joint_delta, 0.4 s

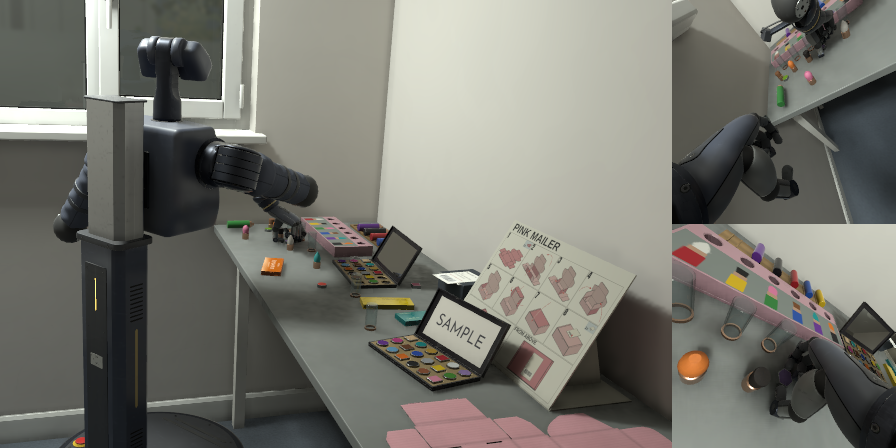R joints 72 -4 -91 64 41 -104 122, 585 13 -3, 2 -3 -100, 58 -81 4, 15, tips 17 26 106, 18 67 107, 7 43 74, -10 40 66, -22 39 59. L joints -8 33 24 139 51 -95 -5, 383 322 80, 4 2 -100, -94 34 -3, 22, tips 16 -21 106, 17 -72 108, 6 -43 74, -9 -40 66, -21 -39 59. Torso joints 597. Base. Camera -1244 -1429 659, 80 55 -24, 58 -81 6

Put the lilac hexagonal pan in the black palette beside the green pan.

R499499499498499502500494t500504500i501493500m500500500r500500500l500500500 L500500499500500500500500t500500500i500500500m500500500r500500500l499500499 B500500500
